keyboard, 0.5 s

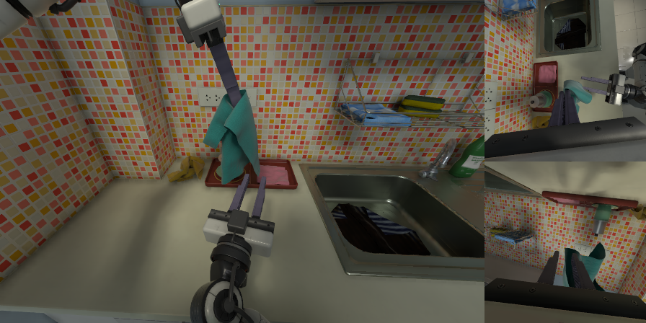R 32 274 351, 27 -13 96, -96 0 27, 32. L -12 81 389, 31 93 21, 8 20 -98, 2. Base. Head 3 31. Camera 452, 0 52 85, 100 0 0

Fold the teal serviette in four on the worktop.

R> d8 r4 w29
